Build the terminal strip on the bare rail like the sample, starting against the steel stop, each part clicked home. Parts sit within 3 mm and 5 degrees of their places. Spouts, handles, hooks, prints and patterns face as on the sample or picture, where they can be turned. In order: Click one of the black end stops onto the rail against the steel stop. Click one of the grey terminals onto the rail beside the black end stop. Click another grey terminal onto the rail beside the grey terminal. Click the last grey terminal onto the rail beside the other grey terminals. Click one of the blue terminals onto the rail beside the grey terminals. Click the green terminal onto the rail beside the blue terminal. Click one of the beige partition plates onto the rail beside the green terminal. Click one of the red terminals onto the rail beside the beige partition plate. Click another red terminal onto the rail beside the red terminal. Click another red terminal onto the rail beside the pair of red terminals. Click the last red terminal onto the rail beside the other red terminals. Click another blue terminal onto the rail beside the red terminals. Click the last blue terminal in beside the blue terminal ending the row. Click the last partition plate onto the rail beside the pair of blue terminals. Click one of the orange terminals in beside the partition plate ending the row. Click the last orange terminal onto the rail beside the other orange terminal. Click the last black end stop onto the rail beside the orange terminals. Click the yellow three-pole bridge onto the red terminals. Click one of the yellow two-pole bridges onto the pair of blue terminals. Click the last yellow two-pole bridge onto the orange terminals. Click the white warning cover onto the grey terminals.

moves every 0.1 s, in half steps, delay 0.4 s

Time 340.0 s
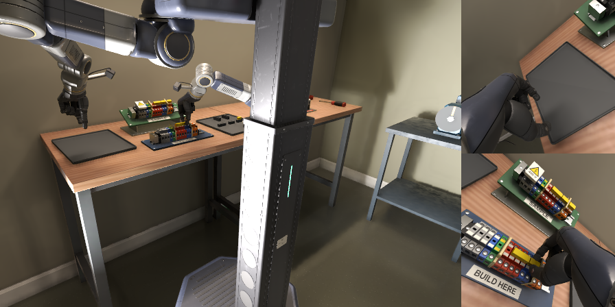C523 R455587537498600503436497576000t515536624i517558625m506544571r491541563l479540557e538569545 L375574480499600500564501423028t515483625i515423625m506457574r490460566l479461559e405493388

Rt502514495i502488495m500500497r500501497l500501498
Rt502512496i502489496m500500497l500501498
Ri501490496l500501498
Ri501489496m500501498r500501499
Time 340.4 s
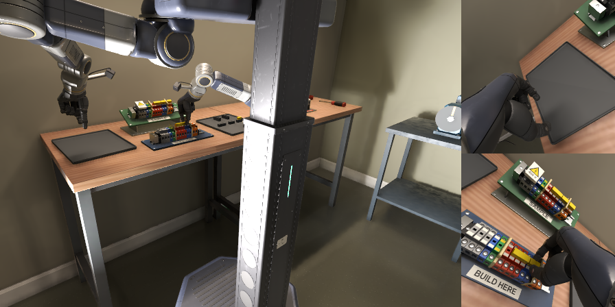C523 R455587537498600503436497577000t515536624i516558625m506544567r490541559l479540554e538569545 L375574480499600500564501423028t515483625i515423625m506457574r490460566l479461559e405493388

Rt501509497i501492497
R503494500t500503499i501497499m500500501
Rt500499500i501501500m500499501r500499500l500500501
R503492500t500498500i500502500
R503490500t500497500i500503500
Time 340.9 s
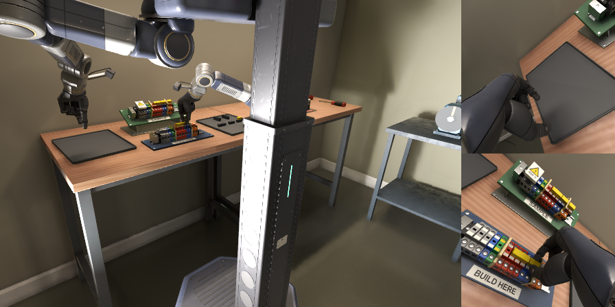C523 R455587537498600503436497576000t515536624i516558625m507545563r490542557l478541551e538569545 L375574480499600500564501423028t515483625i515423625m506457574r490460566l479461559e405493387

R503482500t500496500i499504500
R505472504t500495500i499505500m500499503r500499502l501498503
R520470517t500496500m500499507r500499506l500499503
R538474536r500500505l500500503
